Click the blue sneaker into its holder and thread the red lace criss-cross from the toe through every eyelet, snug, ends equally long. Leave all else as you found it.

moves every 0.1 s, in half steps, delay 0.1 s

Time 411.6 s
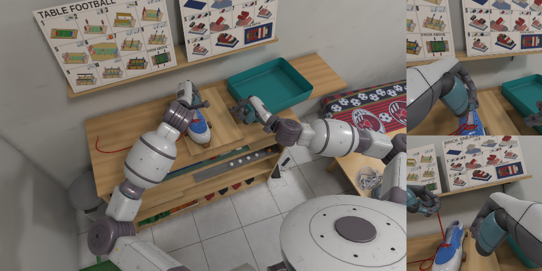C557 R531718423422558524498459591000t529554600i526559654m509555593e687712370 L493700427544578544540527412000t524450634i528435636m509444579e425720293

L511430483506508479500e493490495
L512430479506508479500e496490499
L514430479506508479500e496490499
L514432479505508480500
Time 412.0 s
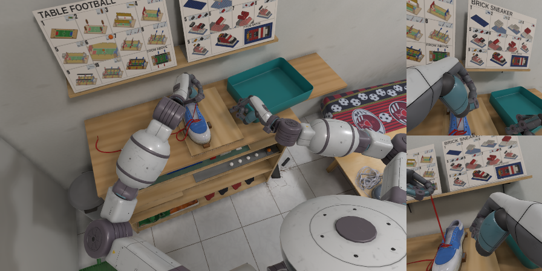C557 R531718423422558524498459591000t529554600i526559654m509555593e687712370 L496685423558568545539525411000t524450634i528435636m509444579e423718292

L512430479505508480500
L512430479505508480500
L513430481506506479500
L513430481506506479500
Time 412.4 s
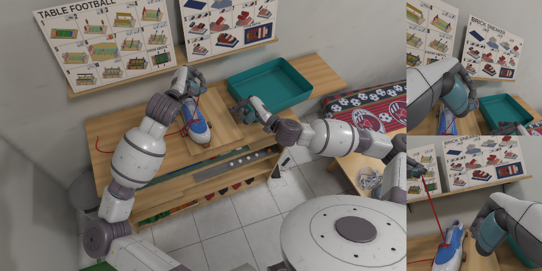C557 R531718423422558524498459591000t529554600i526559654m509555593e687712370 L499670418569558543537523410000t524450634i528435636m509444579e423716293

L513436481505508480500e500492506
L507458487
L501486496501502496500
L500500500
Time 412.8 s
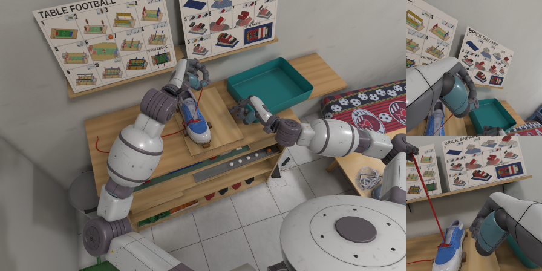C557 R531718423422558524498459591000t529554600i526559654m509555593e687712371 L501659415576549542536522409000t524450634i528435636m509444579e423715294

hold
hold
hold
hold
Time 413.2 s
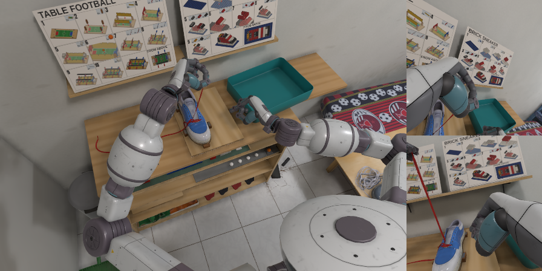C557 R531718423422558524498459591000t529554600i526559654m509555593e687712371 L501659415577548542536522409000t524450634i528435636m509444579e423715294

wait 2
L505478498
L509454493
L510440489
L510444491
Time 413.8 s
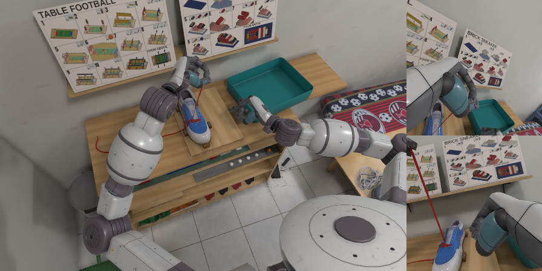C557 R530718423422558524498459591000t529554600i526559654m509555593e687712371 L502655415577548542536522409000t524450634i528435636m509444579e423713296

L510444491
L510444491
L510444491
L512444491e500460517
